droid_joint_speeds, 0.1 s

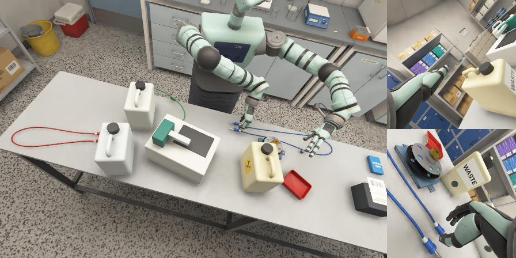R joints 118 16 -100 95 107 -101 142, 455 60 55, -4 -21 -98, 99 -17 0, 28, tips 13 19 105, 20 60 105, 5 60 105. L joints 79 67 -52 76 123 -49 -10, 667 230 227, 33 -32 -89, -67 59 -46, 25, tips 47 -87 62, 23 -121 81, 4 -129 86. Torso joints 236. Base. Camera 987 -288 853, -52 11 -85, 3 99 11

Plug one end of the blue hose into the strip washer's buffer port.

[-0.01, -0.01, -0.02, 0.00, -0.02, 0.01, 0.02, 0.66, 0.000, 0.000, 0.000, 0.000, 0.000, 0.000, 0.000, 0.000, 0.000, 0.00, 0.00, 0.00, 0.00, 0.00, 0.00, 0.00, 0.69, 0.000, 0.000, 0.000, 0.000, 0.000, 0.000, 0.000, 0.000, 0.000, 0.000, 0.000, 0.000, 0.00]
